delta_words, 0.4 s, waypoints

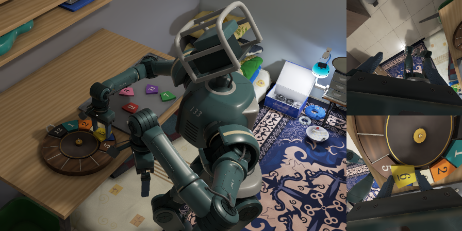R -213 1343 1429, 0 100 0, -83 -1 56, 57. L -28 1025 910, 0 100 0, -21 0 98, 110. Base. Camera 1412, 4 65 76, 100 -6 0

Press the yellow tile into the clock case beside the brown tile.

R right 7 down 4 near 93 tipaway 0 close 10 L right 0 B500500500
